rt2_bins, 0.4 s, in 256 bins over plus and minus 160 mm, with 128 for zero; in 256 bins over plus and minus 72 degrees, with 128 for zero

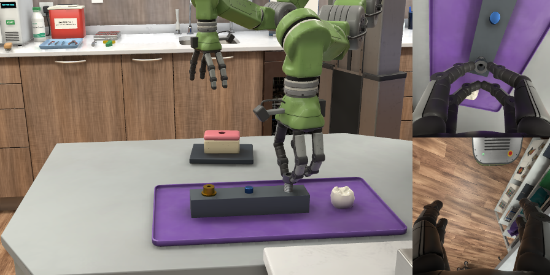R 357 -151 108, 0 0 -100, 0 100 0, 126, tips 18 -74 147, 18 74 147, -18 74 147, -18 -74 147. L 524 534 75, 0 0 -100, -14 -99 0, 17, tips 18 15 146, 18 -17 147, -18 -6 143, -18 6 142. Base. Camera 1099 1287 449, -43 -85 -31, -89 46 -1

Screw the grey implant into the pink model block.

0 128 128 128 128 128 128 0 128 128 128 128 128 128 128 128 128 128 128 128 124 83 155 128 128 133 251 128 128 128 128 128 128 128 128 128 128 128 128 128 128 128
